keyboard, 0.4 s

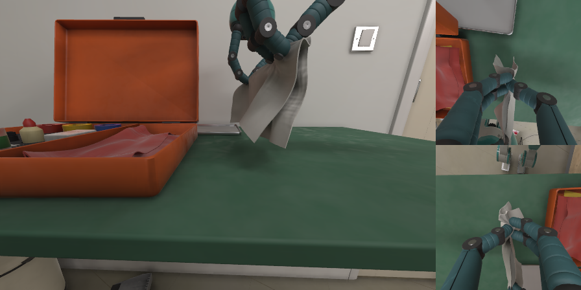R 71 -63 172, 0 100 0, -100 0 -1, 0, tips 0 -1 143, 12 9 146, -12 11 144. L 67 -63 346, -1 100 0, 100 1 1, 0, tips 0 5 143, 12 -2 144, -12 -6 145. Base. Head 12 14. Camera 981, 0 25 97, 100 0 0

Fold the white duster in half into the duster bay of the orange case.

R> a20 f6 s1 L> a20 f6 s1
